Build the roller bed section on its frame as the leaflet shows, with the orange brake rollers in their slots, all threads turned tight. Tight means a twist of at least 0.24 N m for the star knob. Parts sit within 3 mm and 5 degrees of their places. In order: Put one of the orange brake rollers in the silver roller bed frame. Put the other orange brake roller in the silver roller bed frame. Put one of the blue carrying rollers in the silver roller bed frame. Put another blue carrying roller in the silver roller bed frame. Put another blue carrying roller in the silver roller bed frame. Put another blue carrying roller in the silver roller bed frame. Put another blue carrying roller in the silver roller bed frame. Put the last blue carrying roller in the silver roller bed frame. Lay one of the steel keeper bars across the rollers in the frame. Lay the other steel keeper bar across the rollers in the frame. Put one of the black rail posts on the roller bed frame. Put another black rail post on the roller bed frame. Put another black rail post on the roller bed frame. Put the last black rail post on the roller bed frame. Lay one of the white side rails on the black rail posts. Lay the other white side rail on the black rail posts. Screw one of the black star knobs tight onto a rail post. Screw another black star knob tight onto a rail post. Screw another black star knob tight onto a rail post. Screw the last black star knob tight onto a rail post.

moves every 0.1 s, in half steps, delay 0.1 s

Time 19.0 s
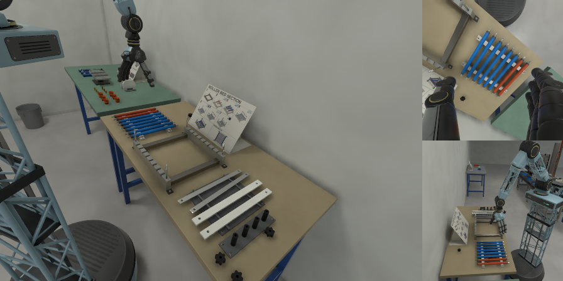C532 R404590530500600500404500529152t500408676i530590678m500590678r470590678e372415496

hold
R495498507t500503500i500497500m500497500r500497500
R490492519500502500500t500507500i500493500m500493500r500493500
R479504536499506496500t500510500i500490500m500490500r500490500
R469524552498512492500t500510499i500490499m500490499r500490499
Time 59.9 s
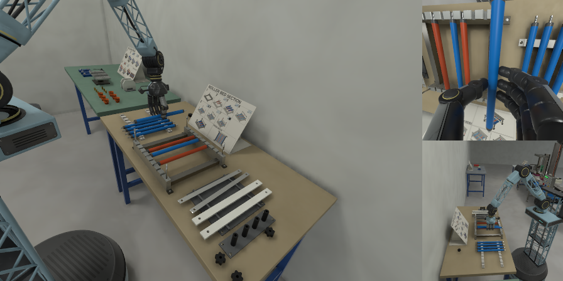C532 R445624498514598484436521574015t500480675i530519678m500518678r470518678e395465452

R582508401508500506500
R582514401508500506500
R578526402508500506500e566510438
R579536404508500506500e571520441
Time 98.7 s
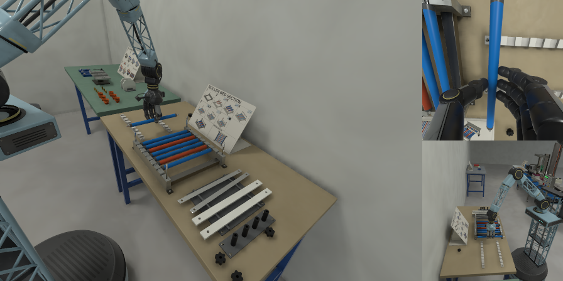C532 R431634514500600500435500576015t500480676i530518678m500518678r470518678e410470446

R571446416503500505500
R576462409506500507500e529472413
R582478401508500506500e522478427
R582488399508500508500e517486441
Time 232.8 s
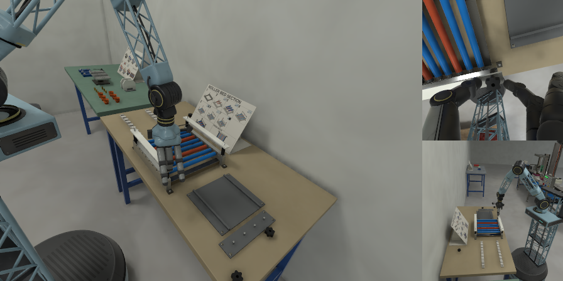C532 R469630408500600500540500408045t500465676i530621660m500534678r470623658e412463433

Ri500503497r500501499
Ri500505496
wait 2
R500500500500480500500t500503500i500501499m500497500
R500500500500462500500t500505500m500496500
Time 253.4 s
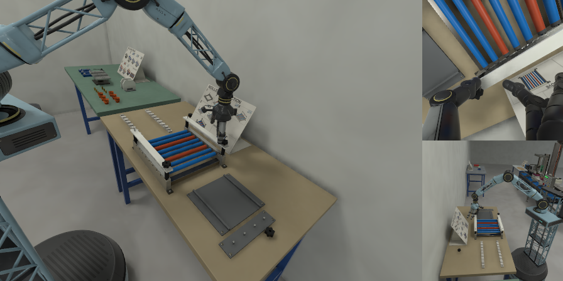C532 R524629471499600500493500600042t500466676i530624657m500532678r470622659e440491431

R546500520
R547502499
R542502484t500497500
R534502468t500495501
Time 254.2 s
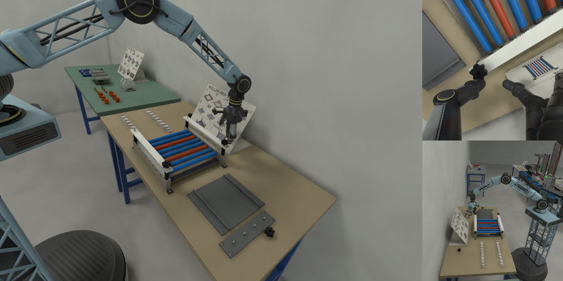C532 R536629464500600500491500600038t500471675i530624657m500532678r470622659e446496427

R450502479t500490502
R451500499
R457502516
R466500530t500501500
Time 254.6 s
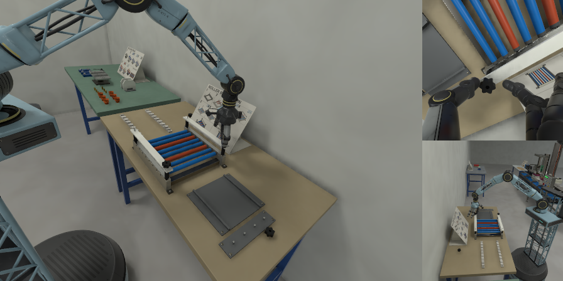C532 R527630462500600500492500600048t500461677i530624657m500532678r470622659e443491426

R480500537t500503499
R496500544t500506499
R514500544t500508499
R533500538t500510499
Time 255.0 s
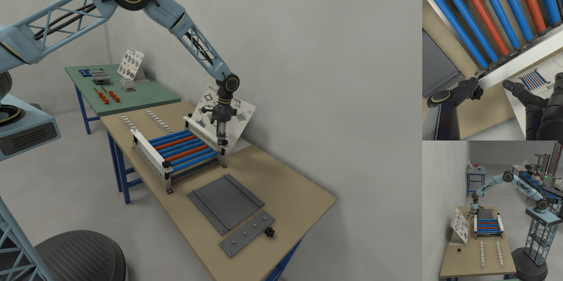C532 R523630469499600500493500600050t500458677i530624657m500532678r470623659e440490430

R550498523t500511498
R560500501t500507499
R547504481
R534502468t500499500
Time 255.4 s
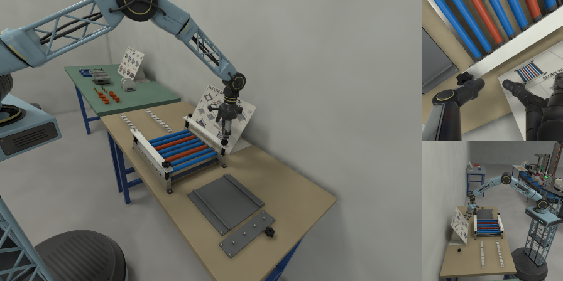C532 R532629473499600499493500600036t500472675i530624657m500532678r470623659e443497433

R521502458t500496501
R505502452t500493501
R486502450t500490503
R466502459t500488503
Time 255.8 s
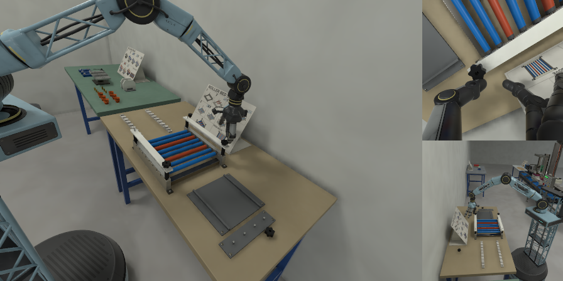C532 R536629467500600500491500600032t500476673i530624657m500532678r470623659e446498429

R448502471t500486503
R441500495t500490502
R455500517
R468502530t500499500
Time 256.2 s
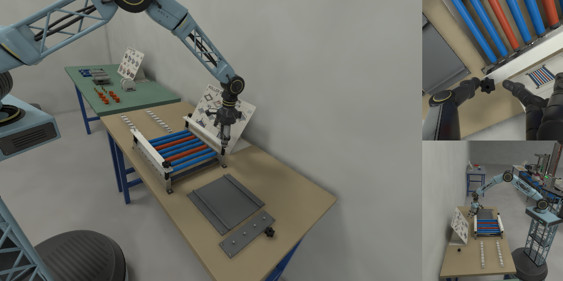C532 R527629462500600500491500600048t500460677i530624657m500532678r470623659e443491426

R475500533t500502499
R479498523t500504499
R483496506500494500500t500507499
R489498478500482500500t500507499
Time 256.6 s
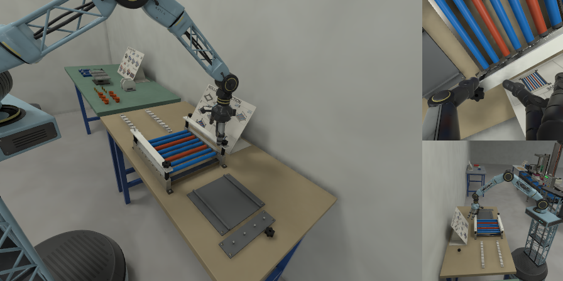C532 R521629467500600500490500600047t500461676i530624657m500532678r470623659e439488429

R499498459500470500500
R518500455500464502500
R533500464500454502500
R538502479500440500500
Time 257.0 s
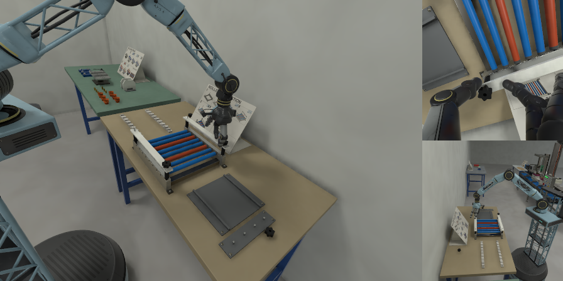C532 R523629460499600500470500595043t500465676i530624657m500532678r470623659e441487423

R533500492500426500500
R523500503500414500500e522520472
R514500507500422500500
R508500506500456500500
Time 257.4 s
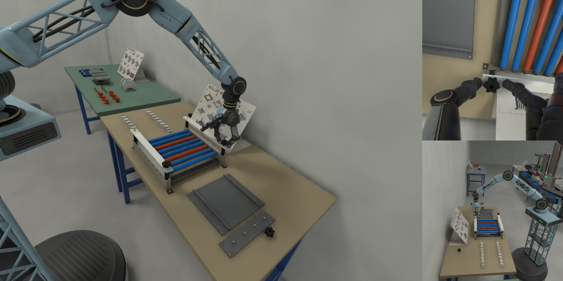C532 R529629459499600500424500565043t500466676i530624657m500532678r470623659e447492416

hold
hold
hold
hold
R498500498502486498500
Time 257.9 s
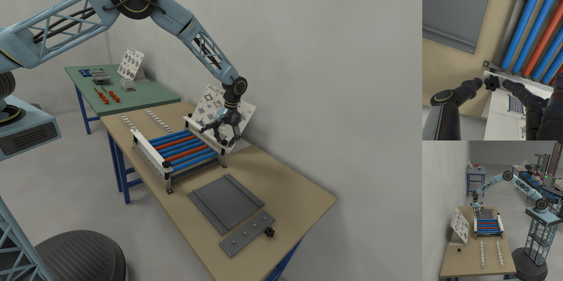C532 R530629459499600499417500555043t500466676i530624657m500532678r470623659e448493415

R498500498502470498500t500502500m500499500r500502498
R498500498502464500500t500505500m500496500
R500500500500466500500t500505500
R500502500500480500500t500505500m500496500
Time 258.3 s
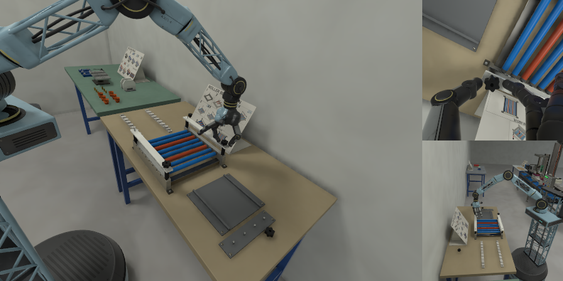C532 R530629459500600500409500541040t500467676i530624657m500531678r470622659e448492412

R498500500500492500500t500505500m500496500
Rt500505500m500496500
R500500500t500501500m500496500
Rt500499500m500496501
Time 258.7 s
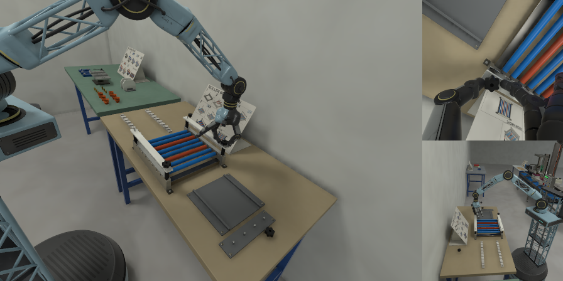C532 R530630459500600500405500531030t500472676i530624657m500526678r470622660e449493411

R498500500500506500500m500496501
R500500500500526500500t500506498m500495498
R500500500500550500500t500516495i500494505m500482492r500499500
R500500502500576500500t500524491i500493506m500470485r500496504
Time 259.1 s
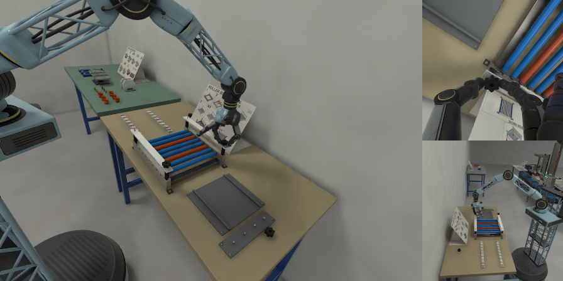C532 R530630459500600500410500543027t500472676i530624657m500523678r470622660e448492413

R500498502500594500500t500524491i500493506m500467484r500493506
R500498502500602500500t500524491i500492506m500466484r500493505
R500498502500602500500i500492506r500493505
R500496502500602500500i500492506r500493505
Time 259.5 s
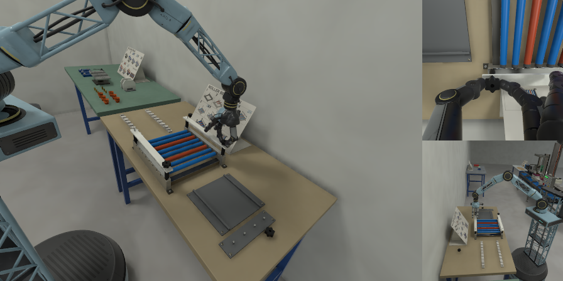C532 R530630459500600500448500586024t500475675i530617664m500522677r470615665e446492419

R500496502500602500500i500492505r500493505
R500496502500602500500i500492505
R500496502500602500500i500493504r500498501
R500496502500602500500i500493504r500501499
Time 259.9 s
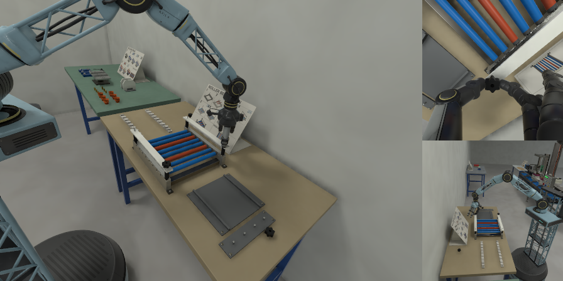C532 R530630459500600500520500598024t500474675i530606671m500522677r470607671e443492427

R500496500500600500500e482506545
R500496500500598500500i500495502
R500496500500598500500
R500496500500598500500i500497501
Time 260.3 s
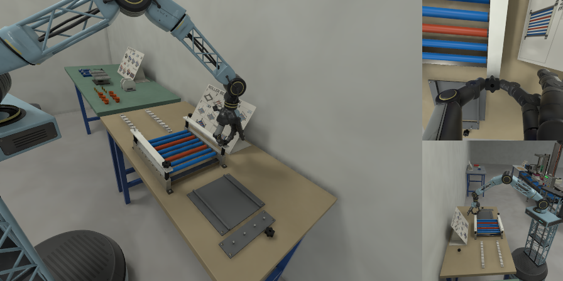C532 R530630459499600500580500559024t500475675i530600674m500522677r470603673e439493436

R500496500500588500500i500496502
R500496500500574500500
R500496500500550500500
hold
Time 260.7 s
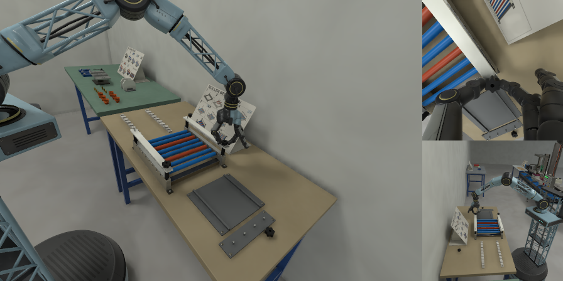C532 R530630459499600501600501495024t500475675i530595676m500522677r470603673e436496444

hold
hold
hold
R500496500500520500500
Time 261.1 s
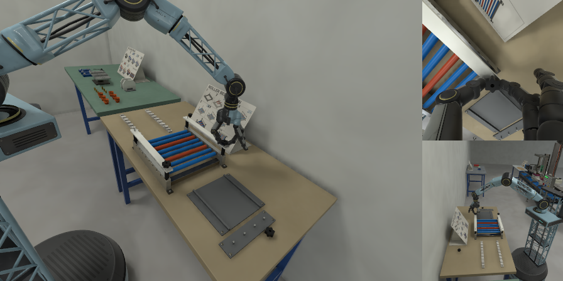C532 R530630459500600501600500491024t500475675i530594677m500522677r470603673e436496444

R500496500500544500500
R500496500500566500500
R498496500500582500500
R498496500500590500500e482516539
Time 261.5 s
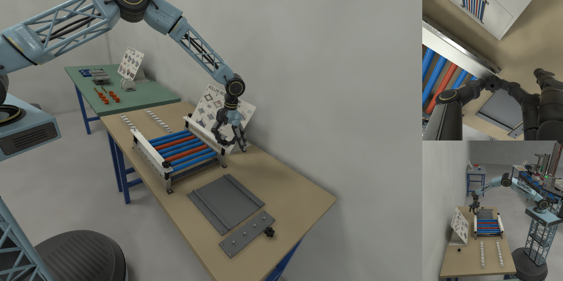C532 R530630459500600501593501464024t500475675i530594677m500522677r470603673e435497447

R498496500500588500500
R498496500500574500500
R498496500500558500500
R498496500500534500500
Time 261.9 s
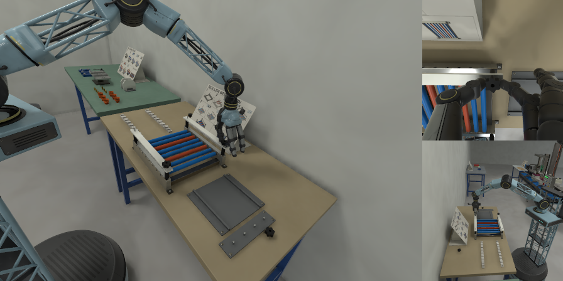C532 R530630459500600501557500418024t500475675i530594677m500523678r470603673e432500453

hold
hold
hold
hold
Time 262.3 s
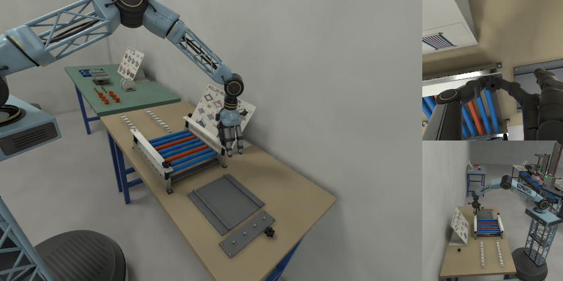C532 R530630459500600501545500411024t500475675i530594677m500523678r470603673e431501455

R500496500500492500500t500512496m500481493r500502499
R498496500500482500500t500499500m500499500r500501500
R498494500500486500500m500501500
Rt500499500
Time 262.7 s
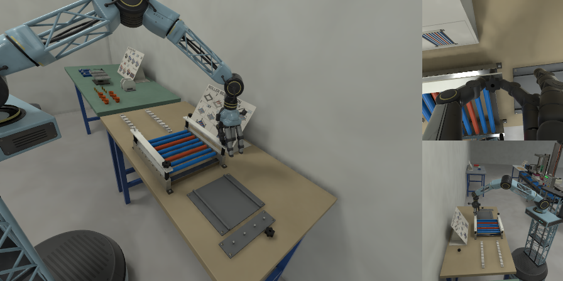C532 R530630459501600500551500414026t500474676i530594677m500524678r470604673e431500454

Rt500499500m500500499r500499501
R500500498t500499500i500502499r500500501
Rt500495500i500506497m500504500r500503498
Rt500494500i500517491m500505500r500511492
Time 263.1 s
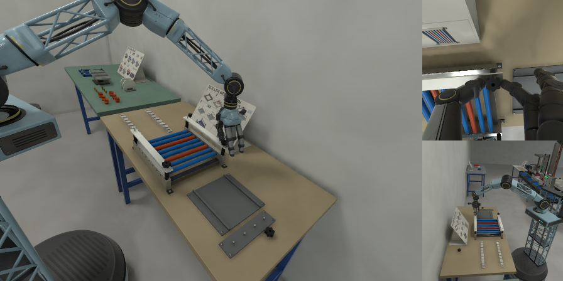C532 R530630459501600500553500415030t500473676i530595676m500526678r470604673e431500454

Ri500517490r500516488
R500500500i500516490
R500496500t500499500i500514489r500512491
R500482500i500512491
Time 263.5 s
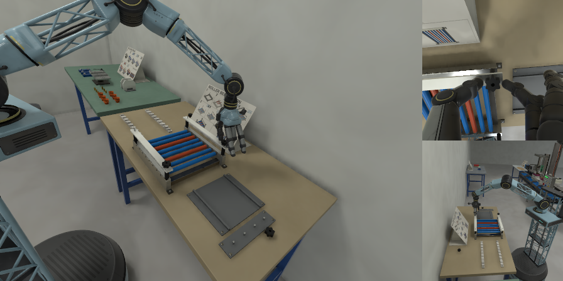C532 R530630459500600500553500415040t500467676i530612667m500531678r470612667e431500454

R501468496t500499500i500509493m500501500
R508460480500498500500r500505496
R517464459500494502500r500505496
R531474431500484502500r500505496
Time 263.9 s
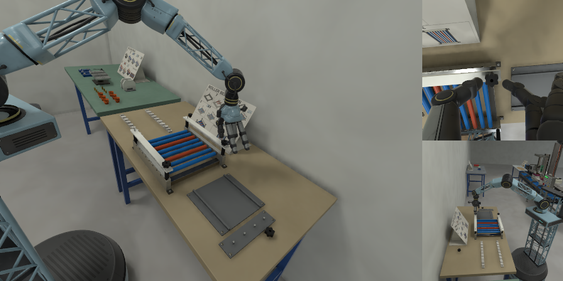C532 R531624458501600500553500415041t500467676i530624657m500531678r470617663e430497453

R541490411502472502500r500505495
R549502392502460502500r500504496
R552508387502452502500r500504496
R549512390502448502500e553522426
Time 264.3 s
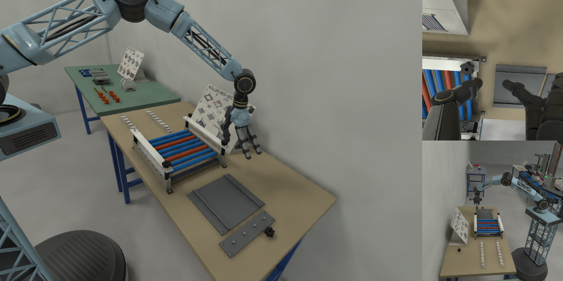C532 R539621440499600501568501427042t500466676i530625657m500532678r470621661e438496441

R546514397500448502500e549526429
R545516401500448502500e547528428
R544518404500446502500e545532426
R542520404500446502500e543536427
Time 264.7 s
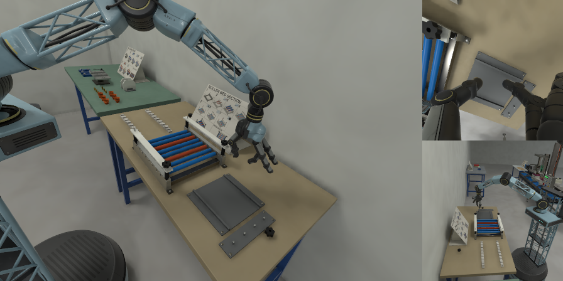C532 R549624419497600502591504458042t500466676i530625657m500532678r470621660e449501425

R540520407500448502500e541540427
R542522406500448502500e539546427
R544526404500446502500e539554427
R545530399500446502500r500505496e536562426
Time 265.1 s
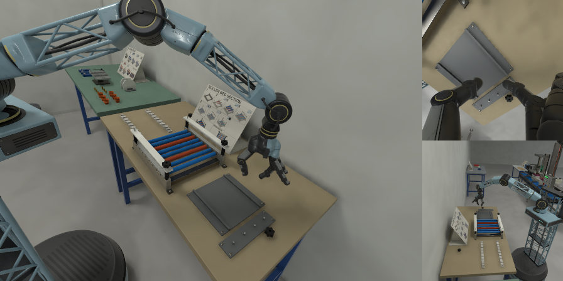C532 R558628399494600500600506496042t500466676i530625657m500532678r470621660e458510410

R546534395500448502500
R546540395500454500500
R543540402498460500500r500501499
R533540421498472500500
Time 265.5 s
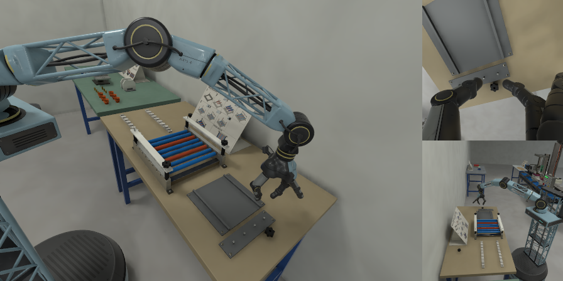C532 R568635378493600498594508533042t500466676i530625657m500532678r470625657e466525394

R525540439500482500500
R516538461500492498500
R507534476
R503524493500500498500
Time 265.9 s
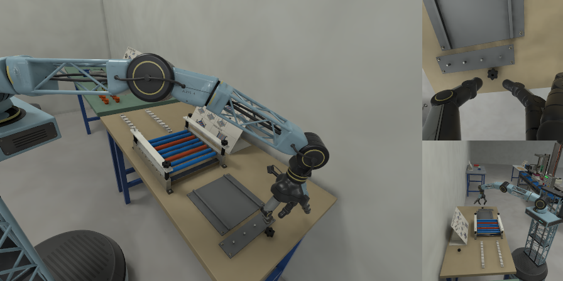C532 R574645364492600497588508547042t500466676i530625657m500532678r470625657e469543382

R500518498
hold
hold
R500500500
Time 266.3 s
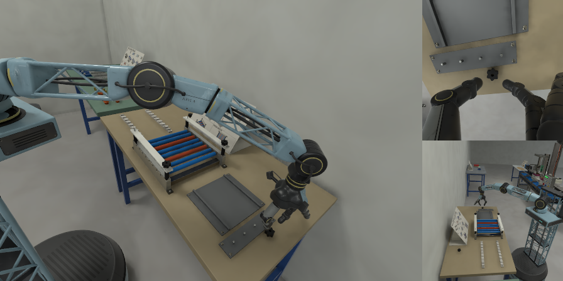C532 R574648363493600497588508547042t500466676i530625657m500532678r470625657e469545381

hold
hold
hold
R498500500
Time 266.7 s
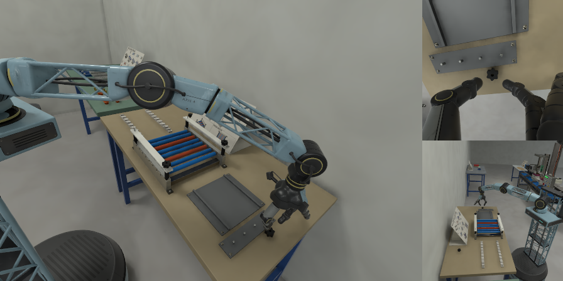C532 R574648363493600497588508547042t500466676i530625657m500532678r470625657e469545381

R498514500
R498532500500502500500
R498548498
R498550498t500502500m500498500
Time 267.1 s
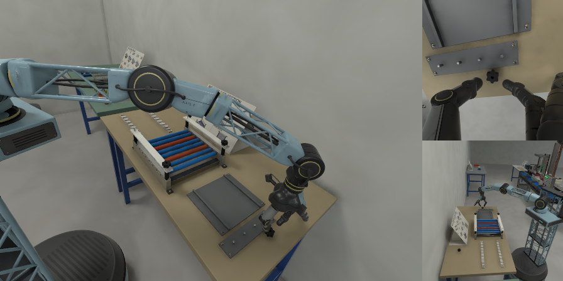C532 R573652363493600497588508546042t500466676i530625657m500532678r470625657e470547381

R498540498t500505500m500495500
R498528500m500495500
R498512500t500505500m500495500
R498504500t500505500m500495500
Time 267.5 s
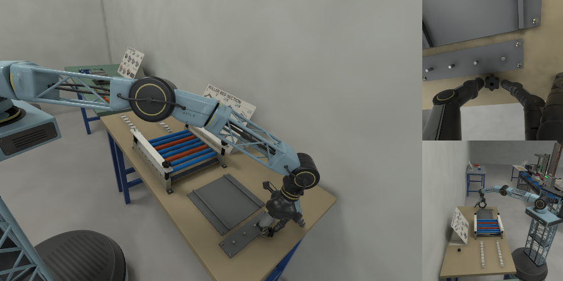C532 R573660363493600497588508546034t500470676i530625657m500527678r470625657e470553380

Rt500505500m500495500
Rt500505500m500495500
Rt500504499m500492498r500498501
Rt500513495i500496503m500479492r500495504
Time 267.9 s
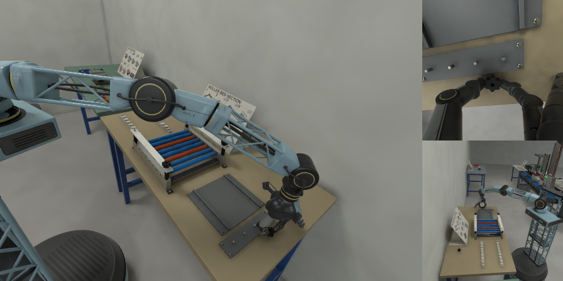C532 R573660363493600497588508546027t500474676i530625657m500524679r470624657e470553380

Rt500521491i500493506m500467484r500493506
Rt500523490i500492507m500465483r500492506
Rt500523491i500492506m500464483r500492506
Ri500492506r500492506
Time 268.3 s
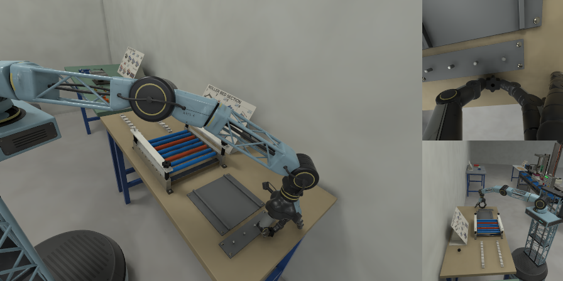C532 R573660363493600497588508546024t500476675i530618663m500523678r470617663e470553380

R500496500i500492506r500492505
R498484500i500492505r500492505
R493470504i500493505r500492505
R477460518i500497502r500492505
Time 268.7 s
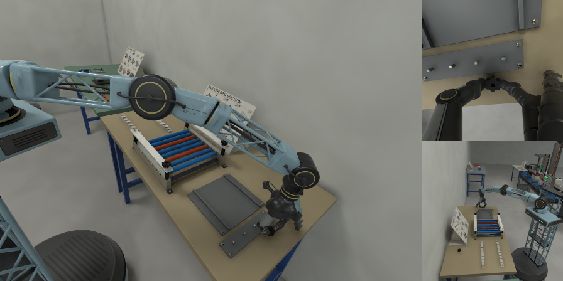C532 R572658363493600497588508546024t500476675i530607671m500523678r470606670e470549381

R462456529i500497502r500492505
R447458537498498500500i500501499r500492504
R436462543498496500500
R431464547500494502500
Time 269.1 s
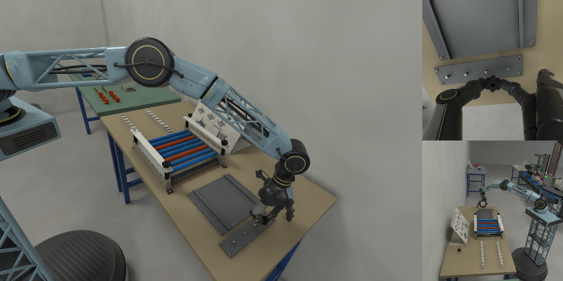C532 R564650369493600496588508547024t500476675i530603674m500523678r470598675e468532388

R420462555500488502500r500497501e464396556
R410462564498482502500e454394560
R400462572498476502500e447392555
R398462573500470502500e445398546
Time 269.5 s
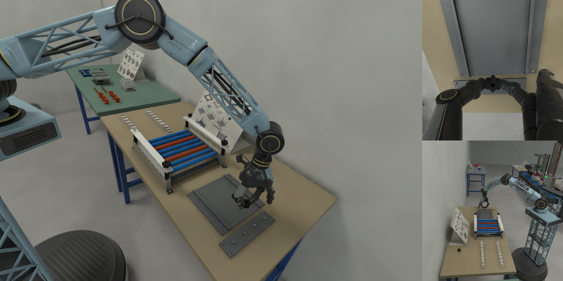C532 R547643381494600496583508555024t500476675i530603673m500523678r470595676e460509399

R397464571500464502500
R398468573498458502500
R398470575498452502500
R398470575500446502500
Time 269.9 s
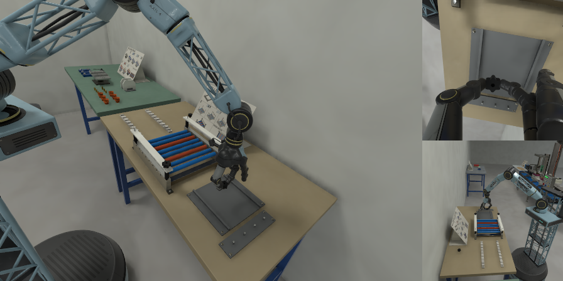C532 R525636395496600494565508576024t500476675i530603673m500523678r470594676e447489407

R402472572500442502500
R403474569498440502500
R408476564498438502500
R414478563500438502500
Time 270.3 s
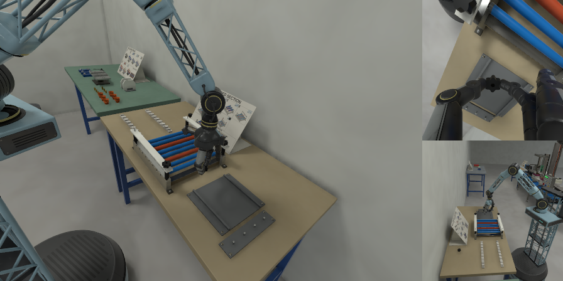C532 R504630410498600492528508596024t500476675i530603673m500523678r470594676e434473411

R417480558500438502500
R419482558500438502500
R421482557498438502500
R424482554500440502500
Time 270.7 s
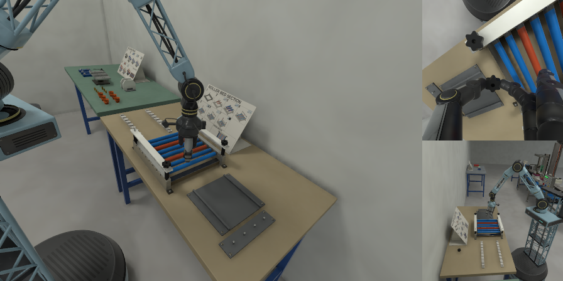C532 R487626422502600492483508598024t500476675i530603673m500523678r470594676e423463412

R424484554500440502500
R424486552500440500500
R424486552500438500500
R424486552500438502500
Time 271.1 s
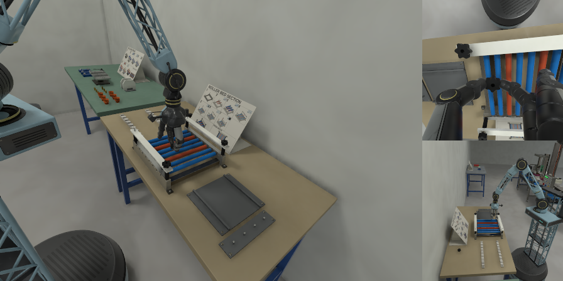C532 R469623434506600494438508578024t500476675i530603673m500523678r470594676e412455413

R424488552500440502500
R422490555500440500500
R419490558500438500500
R417490558500438502500e463482507
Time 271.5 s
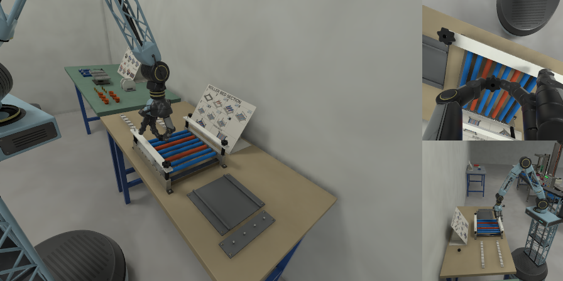C532 R455621444508600496413509548024t500476675i530603673m500523678r470594676e406451413

R415490560500440502500
R410494564500440502500
R405496567500442502500
R403500567500446502500
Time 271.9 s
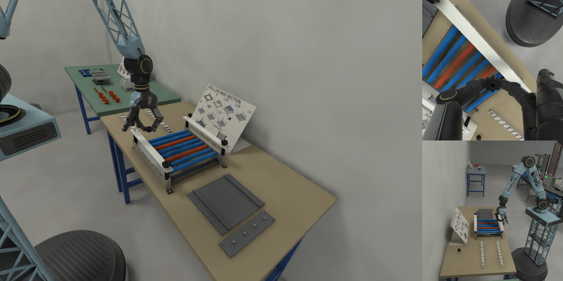C532 R437619457508600499400508505024t500476675i530603673m500523678r470594676e398448416

R413504561502460500500
R427510550502474500500
R447512537500488502500
R463514527
